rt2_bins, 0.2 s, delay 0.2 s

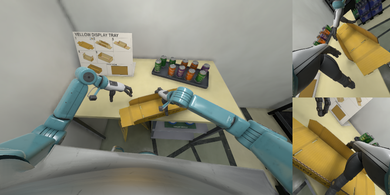R 435 -51 897, -5 4 -100, 92 39 -3, 96, tips 15 -36 107, 21 130 107, 4 130 109. L 429 189 939, 0 0 -100, -45 89 0, 96, tips 15 12 123, 21 -106 124, 4 -106 125. Base. Camera 118 8 1419, 56 6 -83, 10 -99 0

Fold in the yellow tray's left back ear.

0 128 128 128 128 128 128 0 128 128 128 128 128 128 128 128 128 112 119 119 128 128 128 0 128 128 128 128 128 128 128 128 128 128 128 128
